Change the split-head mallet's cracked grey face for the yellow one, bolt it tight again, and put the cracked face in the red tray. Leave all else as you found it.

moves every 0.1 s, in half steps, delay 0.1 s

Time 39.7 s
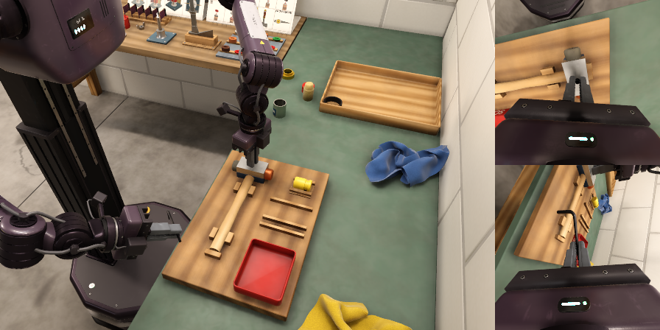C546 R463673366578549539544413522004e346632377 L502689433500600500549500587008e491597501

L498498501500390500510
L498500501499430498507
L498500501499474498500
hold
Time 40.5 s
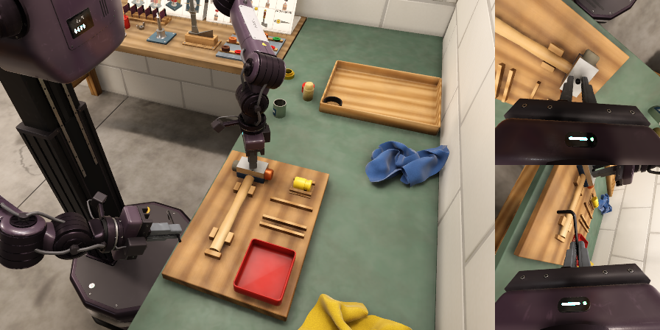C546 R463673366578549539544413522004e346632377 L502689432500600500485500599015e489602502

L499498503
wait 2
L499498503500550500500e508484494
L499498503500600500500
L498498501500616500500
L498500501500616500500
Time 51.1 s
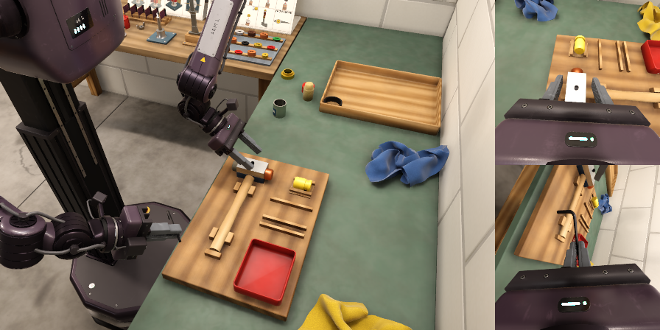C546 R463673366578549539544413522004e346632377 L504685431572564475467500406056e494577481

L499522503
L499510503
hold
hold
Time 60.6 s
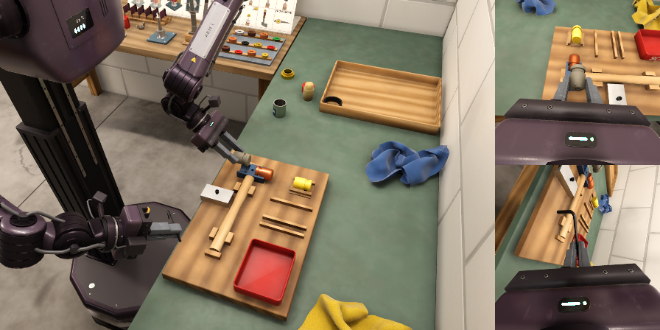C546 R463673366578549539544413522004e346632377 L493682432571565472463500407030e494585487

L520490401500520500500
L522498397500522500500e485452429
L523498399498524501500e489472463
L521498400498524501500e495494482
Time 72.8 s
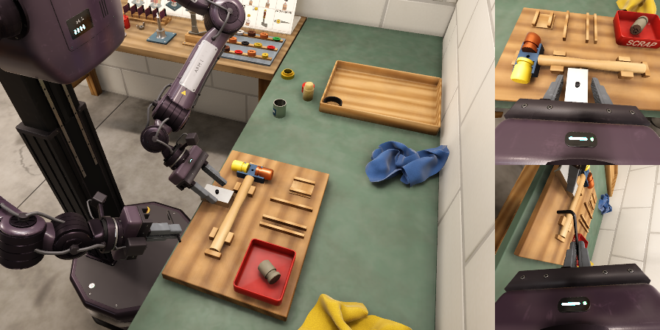C546 R463673366578549539544413522004e346632377 L481694410572564475467500406054e483611488

hold
L498500501500500500460
L498500501500500500460
L499498503500500500460
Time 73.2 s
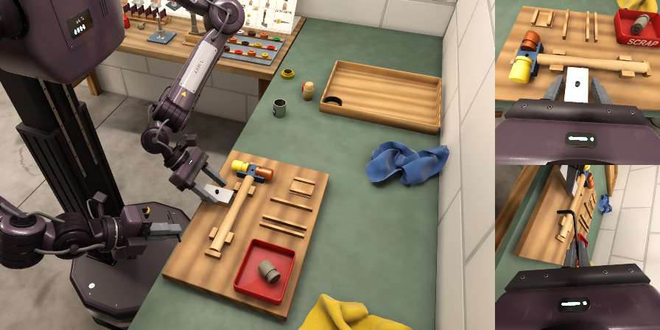C546 R463673366578549539544413522004e346632377 L481695410572564475467500406054e483611488

L499498503
hold
L498500501500500500460
L498500501500500500490
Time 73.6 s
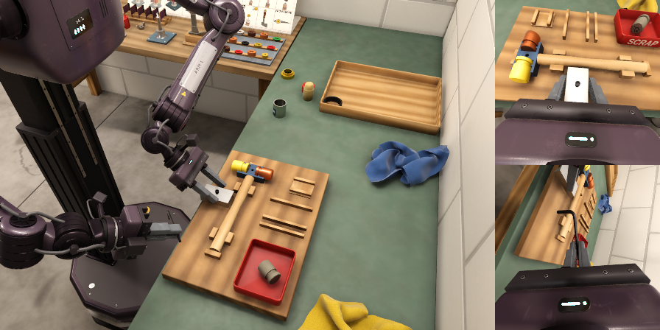C546 R463673366578549539544413522004e346632377 L481695410572564475467500406044e483611488

L498500501500500500490
L499500503500500500490
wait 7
L498496501
L498490501
L499470503
L500448504
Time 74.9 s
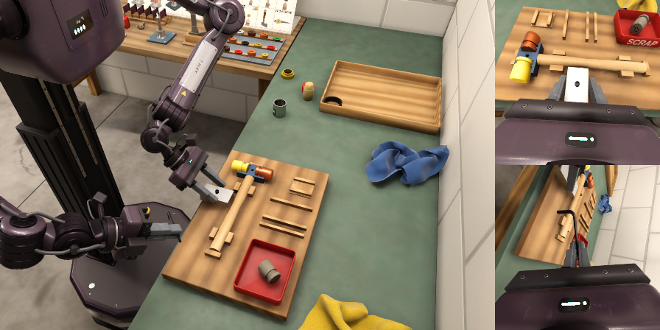C546 R463673366578549539544413522004e346632377 L481694410572565475467501406043e483611488

L507436510
L518436520
L542458541
L564484561
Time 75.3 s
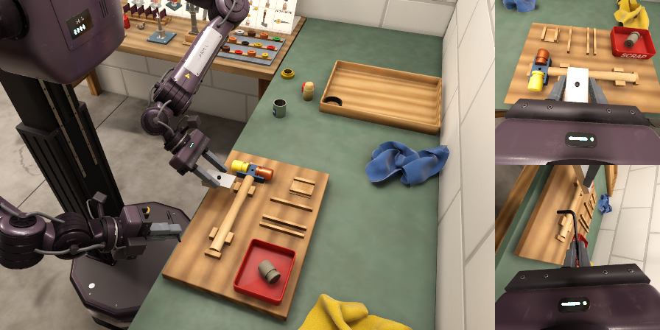C546 R463673366578549539544413522004e346632377 L484681413572565475467500406043e485608496

L574498570
L571500569
L558506557
L541514544
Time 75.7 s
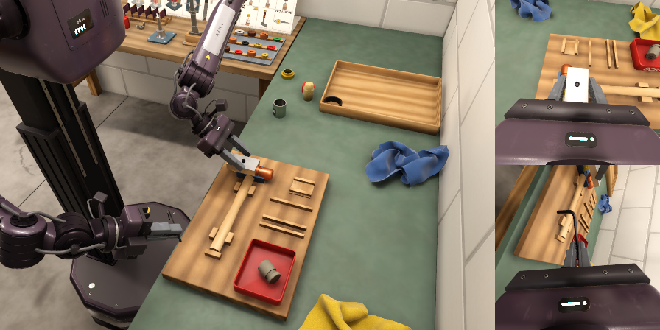C546 R463673366578549539544413522004e346632377 L500681428572565475467500406043e491596508

L522516524
L505512509
hold
L498500501
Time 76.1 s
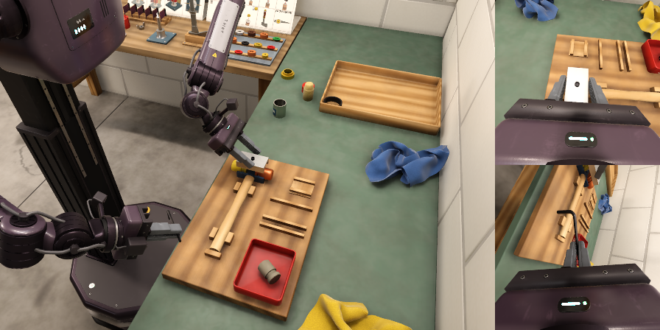C546 R463673366578549539544413522004e346632377 L504685432572565475467500406043e492591509

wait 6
L498498501
hold
hold
hold
L496498502
L496500502
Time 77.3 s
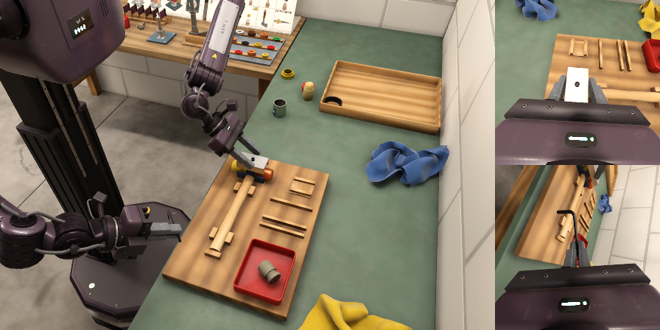C546 R463673366578549539544413522004e346632377 L504685432572565475467500406043e492591509

L496504502
L498508501
L498510501e496510497
L498510501
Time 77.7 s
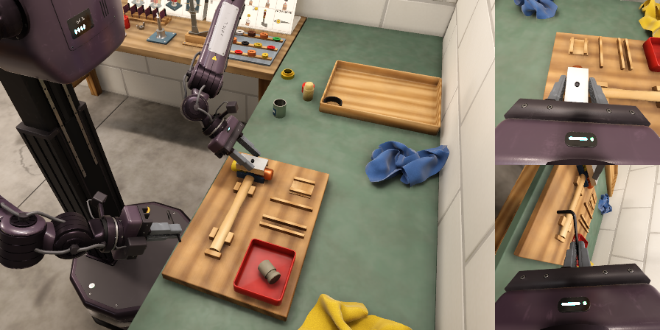C546 R463673366578549539544413522004e346632377 L504687431572565475467500406043e492592508

L499510503
L499508503
L499506503
L498502501
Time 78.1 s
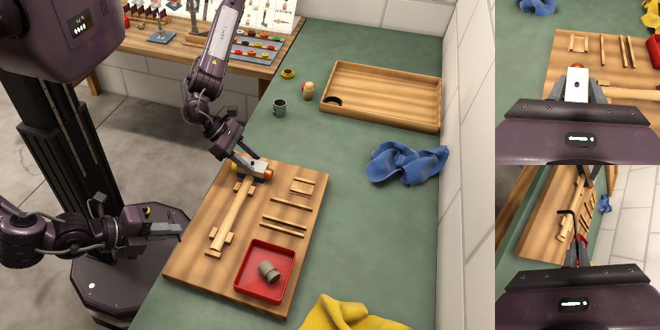C546 R463673366578549539544413522004e346632377 L504690432572565475467501406044e492593507

hold
hold
L498500501498500501515
hold
hold
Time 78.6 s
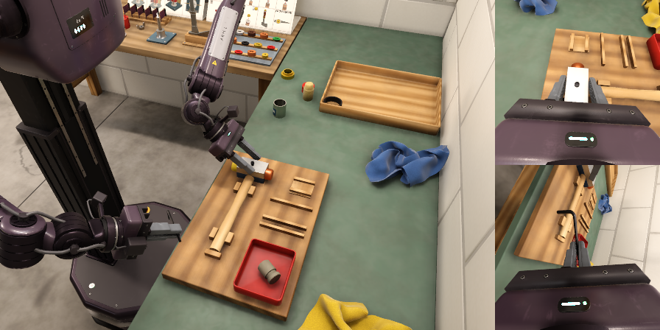C546 R463673366578549539544413522004e346632377 L504690432572565475467500406043e492594507

R498498501
hold
hold
L499494503
L499486503
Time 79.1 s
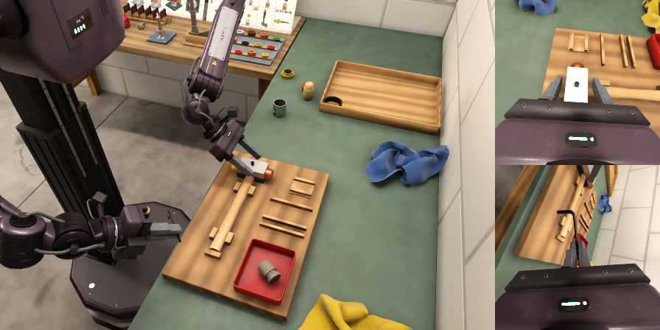C546 R463673366578549539544413522004e346632377 L504690431572565475467500406058e492594507

L496480502503500505495
L496474500508500519500
L496478502509500529487e461548575
L501488506511500533500e465548541
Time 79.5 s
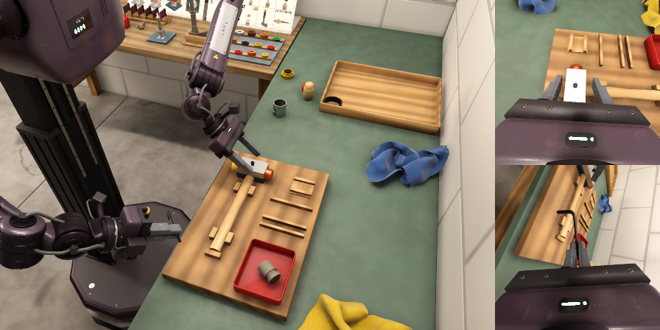C546 R463673366578549539544413522004e346632377 L504686431567570477467500406058e489597515

L499496503512502535500e473546510
L497500504514498538489
L496500505514490547500e494532455
L492500506514480556492e515504435
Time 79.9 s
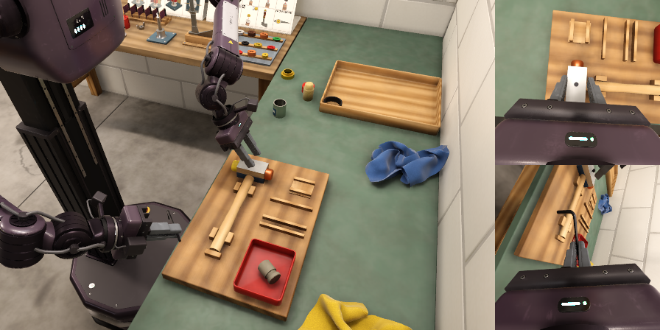C546 R463673366578549539544413522004e346632377 L504685432546587483467499406034e483607519

L491498505510458553500e532472428
L495496503505434543494e536454435
L496496502500414530500e533446455
L496498502497402520497e527446470
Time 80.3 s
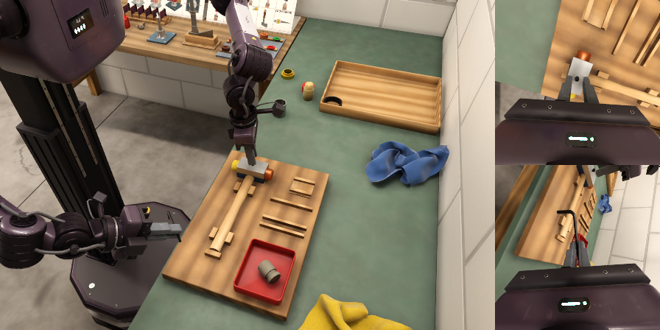C546 R463673366578549539544413522004e346632377 L502685433512599498499498400020e488603506

L499498503497398511500e522448477
L499498503497398506500e517454484
L499498503497398504500e510472488
L499500503497396504500e503490494
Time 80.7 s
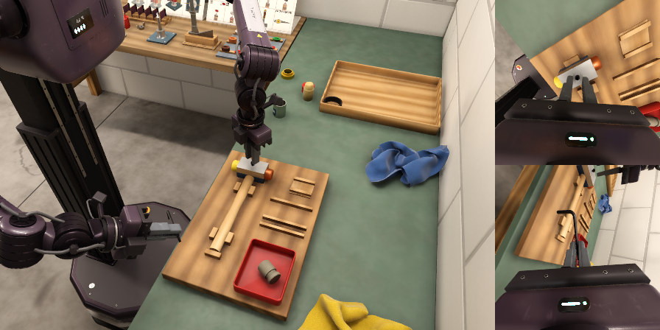C546 R463673366578549539544413522004e346632377 L502685433502600500569499427017e493592501

L498500501499396503500
L499500503498396501497e500502500
L498502501500398500497e501498497
L499500503500398500500e501498497
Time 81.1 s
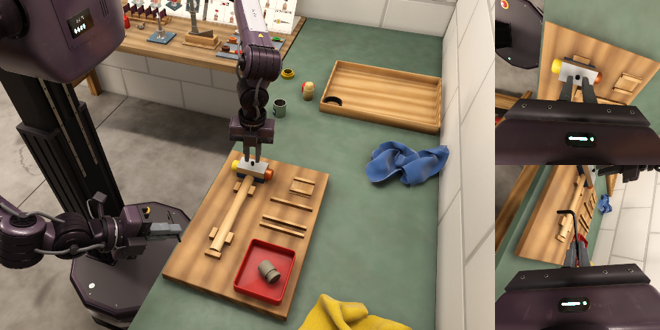C546 R463673366578549539544413522004e346632377 L502685433500600500600500498017e493591501

L498500501500396500497
L498500501500396500500e499502498
L499500503500398500500
L501498502499398498500e496510502
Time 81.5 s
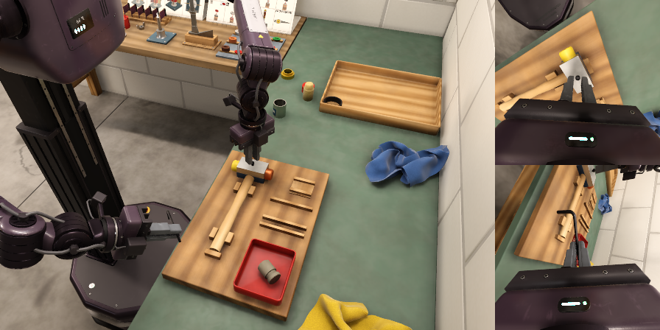C546 R463673366578549539544413522004e346632377 L502686433500600500572500569014e493592501

L497502504500400500500
L497500504500408500500
L498500501500432500500
L498500501500458500500e489528501
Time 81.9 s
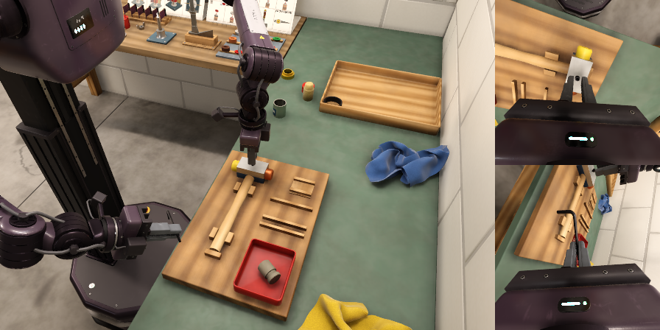C546 R463673366578549539544413522004e346632377 L502686433500600500506500600014e491595502

L498498501500480500500
L497500504500492500500e492518502
L501498502
hold
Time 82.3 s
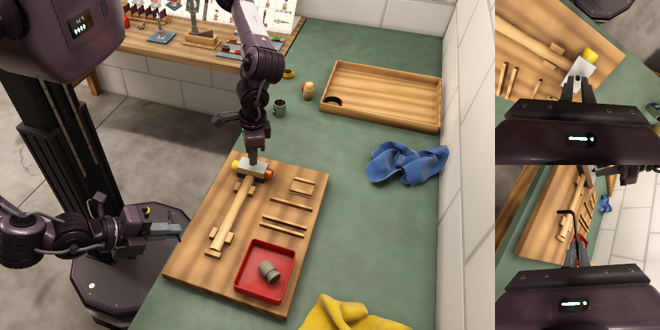C546 R463673366578549539544413522004e346632377 L502686432500600500485500599014e490600502

hold
hold
L498502501500498500500e495510498
L498506501500494500500e488522499
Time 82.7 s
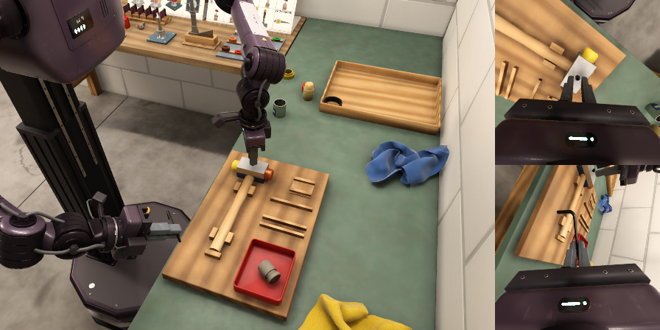C546 R463673366578549539544413522004e346632377 L502686432500600500485500599014e489600502

L496510502499490498500e482536500
L496514502499488498500e478542501
L499514503500490500500e482532496
L501508502500494500486e489518497
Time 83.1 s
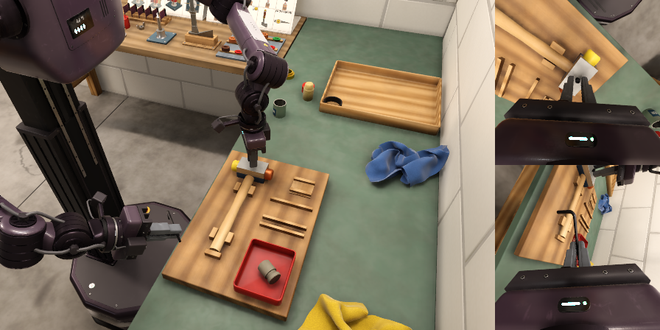C546 R463673366578549539544413522004e346632377 L502689433500600500477500597014e486607503

L498502501500496500500
hold
hold
L498498501498508501500
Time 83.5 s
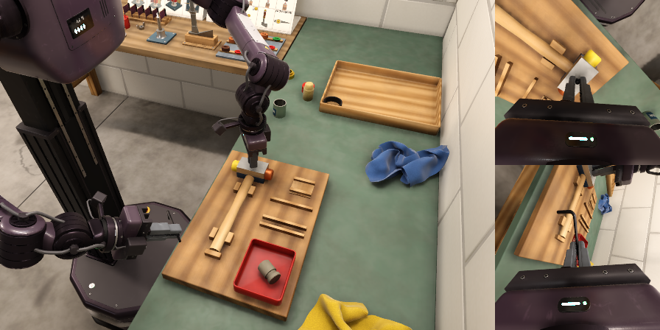C546 R463673366578549539544413522004e346632377 L502690433500600500475500597009e484609502

L497498499500548500500e524458498
L497498499500588500500e537430494
L497498499500606500500e532434492
L498498501500610500500e524446489
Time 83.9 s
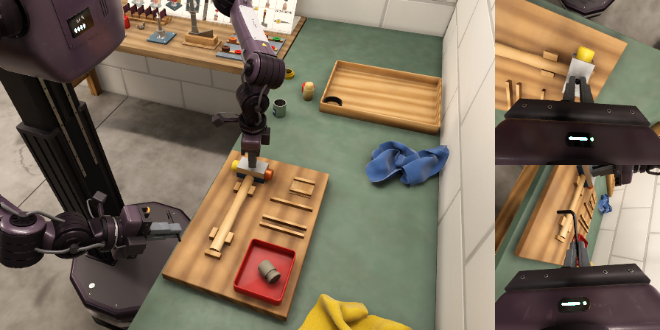C546 R463673366578549539544413522004e346632377 L502690433500600500520500598008e489602502

L498498501500612500500
L498498501500612500500
L498498501500612500500
L498498501500610500500e509472486
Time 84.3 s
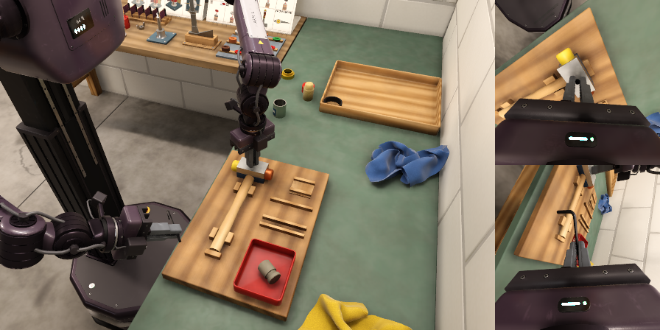C546 R463673366578549539544413522004e346632377 L502690433500600500587500549008e492593500

L498498501500610500500
L498498501500612500500
L498498501500612500500
L498498501500610500500
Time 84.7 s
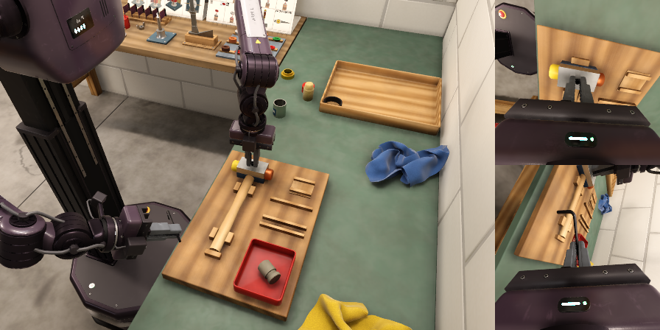C546 R463673366578549539544413522004e346632377 L502690433500600500594500467008e494587498

L498498501500610500500
L498498501500612500500
L498498501500612500500
L498498501500612500500e503470480
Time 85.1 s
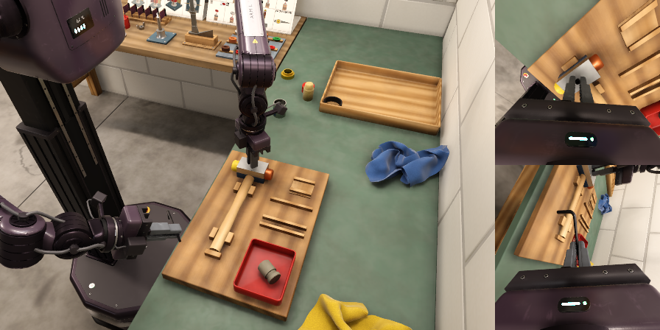C546 R463673366578549539544413522004e346632377 L502690433500600500537500407008e495582495

L498498501500610500500
L498498501500610500500
L498498501500612500500e499462473
L498498501500612500500e499474480
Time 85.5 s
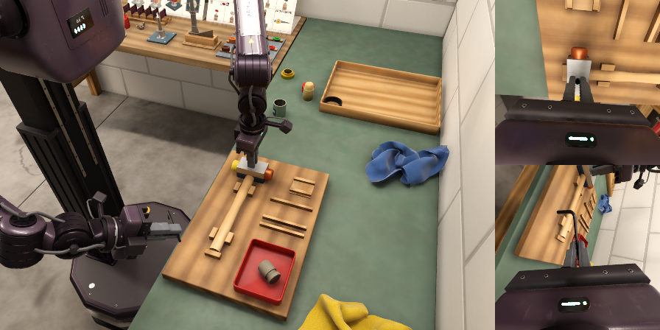C546 R463673366578549539544413522004e346632377 L502690433500600500455500411008e496575491

L498498501500610500500e500494491
L498498501500610500500e500500496
L498498501500612500500e499502498
L498498501500612500500e500500496
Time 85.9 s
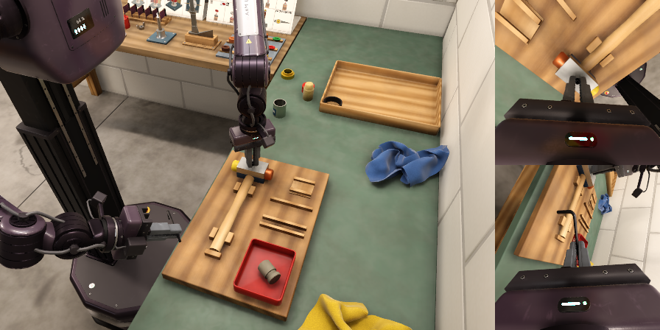C546 R463673366578549539544413522004e346632377 L502690433500600500403500475008e496571489

L498498501501610502500e498502496
L498498501501610502500e500508500
L498498501498612501500
L498498501498612501500
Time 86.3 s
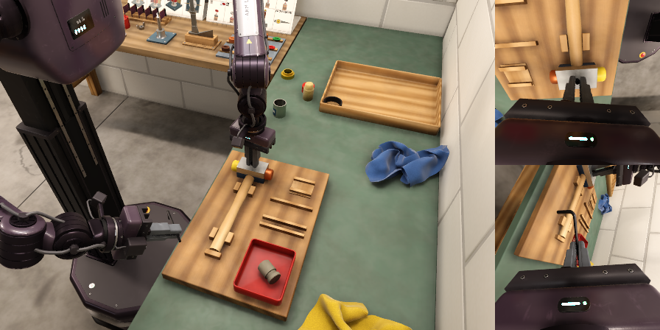C546 R463674366578549539544413522004e345632377 L502690433500600501417500556008e496572489

L498498501500610500500
L498498501500604500510
L498498501500566500507
L498498501500524500500
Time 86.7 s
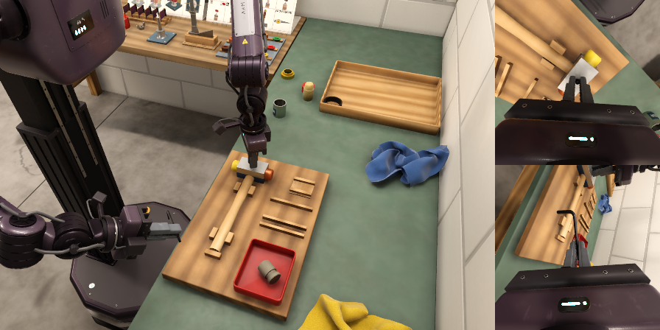C546 R463673366578549539544413522004e345633377 L502690433500600500481500598008e495566484

L498498501500506500500
hold
hold
hold
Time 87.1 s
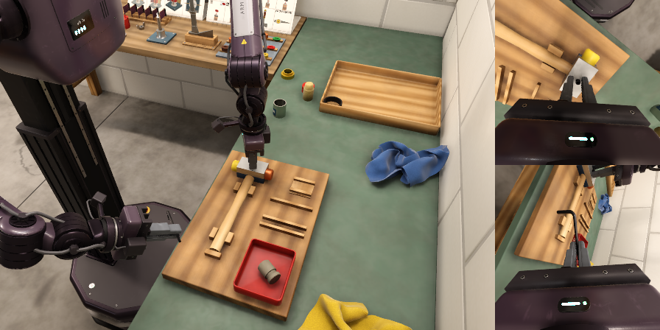C546 R463673366578549539544413522004e345633377 L502690432500600500487500599015e494565483

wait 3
L499498503500450500500
L499498503500400500500
L497500504500384500500
L499500503499382498500
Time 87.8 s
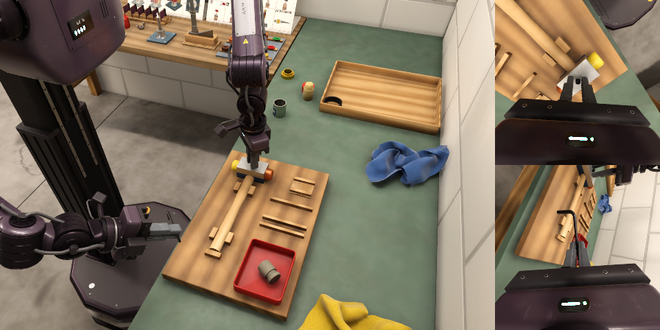C546 R463673366578549539544413522004e345633377 L502690432500600500452500587015e495568486

L499498503499382498500
L498498501500382500500
L498500501500382500500
L499500503500384500500
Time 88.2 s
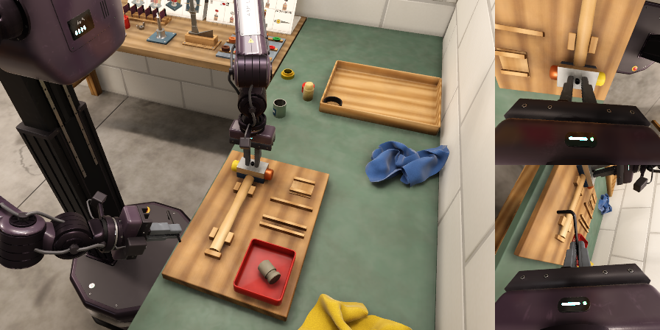C546 R463673366578549539544413522004e345633377 L502690432500600500401500516015e496576492

L499498503500384500500
L499498503500382500500
L498498501500382500500
L498498501500382500500
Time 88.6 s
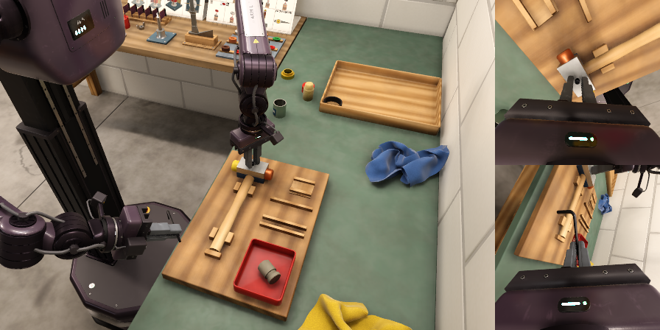C546 R463673366578549539544413522004e345633377 L502690432499600500426500433015e495584497

L498500501500382500500e493522508
L499500503502384499500
L499498503502384499500
L496500502500382500500
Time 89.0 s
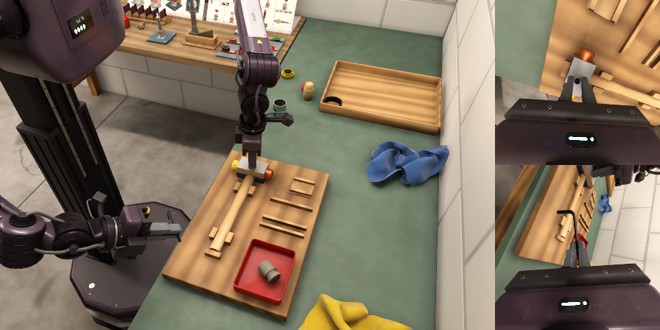C546 R463673366578549539544413522004e346632377 L502690432499600500507500400015e493590499

L498498501499382498500
L499498503499384498500
L499498503500382500500e497508499
L498500501500382500500e502498495
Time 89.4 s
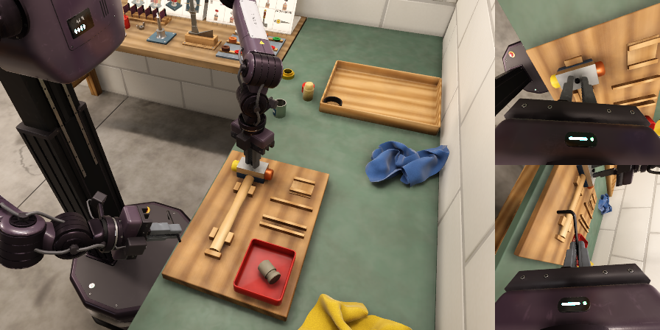C546 R463673366578549539544413522004e346632377 L502689432500600500582500443015e491597502

L500498500500384500500e502498495
L498498501500382500500e500498496
L499498503500382500500e499500498
L498500501500382500500e499502498
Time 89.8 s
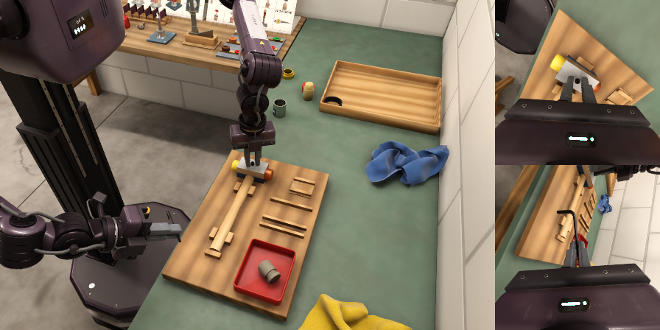C546 R463673366578549539544413522004e346632377 L502689432500600500596500529015e491596501

L499500503500382500500e499504498
L498498501500382500500
L496498502500382500500
L496498502500392500485e492518502
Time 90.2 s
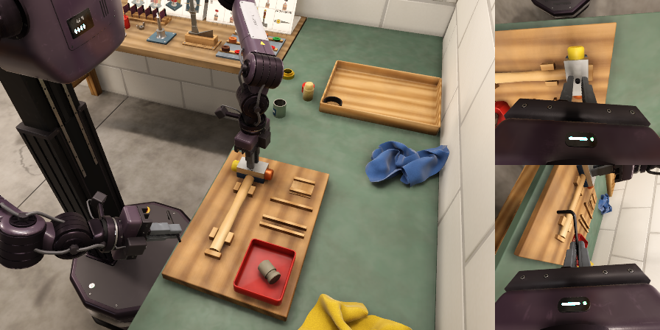C546 R463673366578549539544413522004e346632377 L502690432500600500536500593015e490598501

L499500503500434500500
L501500502499476498500
hold
L498498501
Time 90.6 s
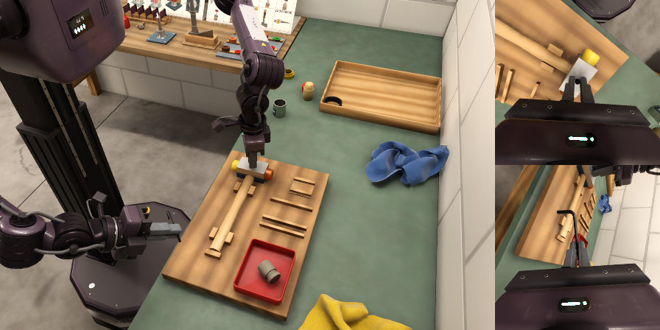C546 R463673366578549539544413522004e346632377 L502690433500600500485500599009e489601502

hold
L498498501500510500500
L498498501500550500500
L498498501500594500500
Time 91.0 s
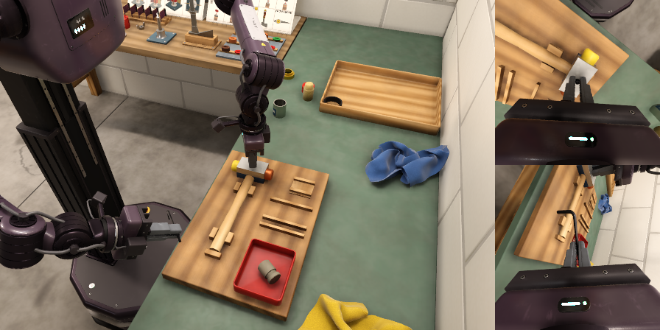C546 R463673366578549539544413522004e346632377 L502690433500600500493500600008e489600502

L498498501500614500500
L498498501500616500500e511472492
L498498501500616500500
L498498501500618500500
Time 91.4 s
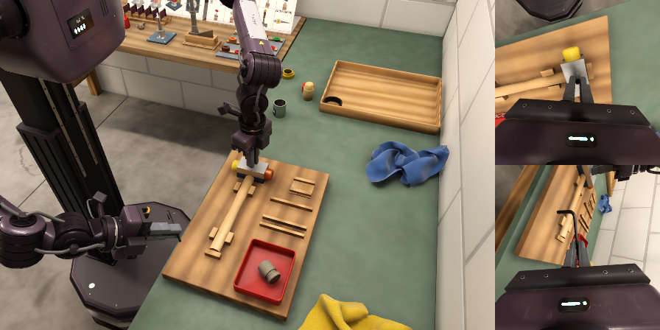C546 R463673366578549539544413522004e346632377 L502690433500600500570500571008e491596501

L498498501500618500500
L498498501500618500500e510468485
L498498501500616500500
L498498501500616500500
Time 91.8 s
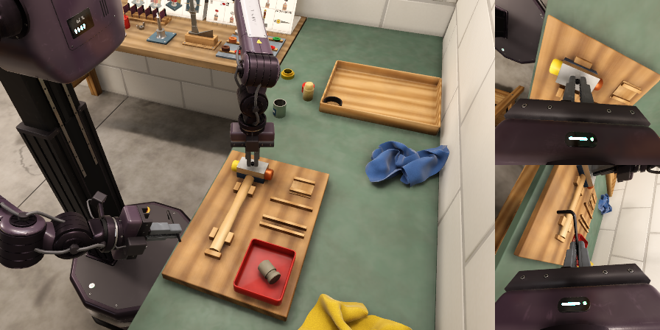C546 R463673366578549539544413522004e346632377 L502690433500600500599500489008e493590499

L498498501500618500500
L498498501500618500500e507468478
L498498501500616500500
L498498501500616500500
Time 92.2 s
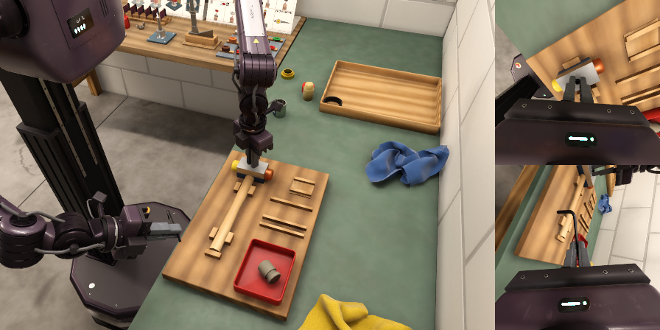C546 R463673366578549539544413522004e346632377 L502690433500600500553500415008e495583496

L498498501500616500500e504466473
L498498501500618500500
L498498501500618500500
L498498501500616500500
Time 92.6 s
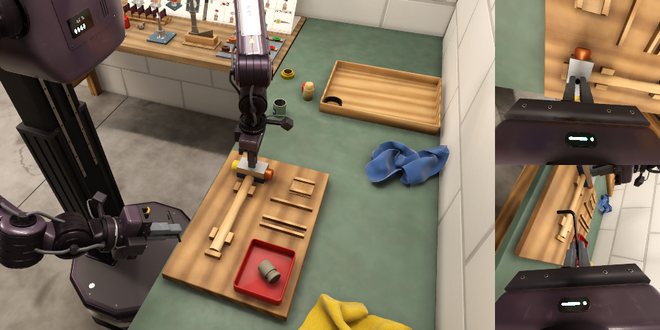C546 R463673366578549539544413522004e346632377 L502690433500600500467500406008e496575492

L498498501500616500500e499478478
Re503504496 L498498501500616500500e498486488
Re503498496 L498498501500618500500e499496494
Re504496495 L498498501500618500500e499500498
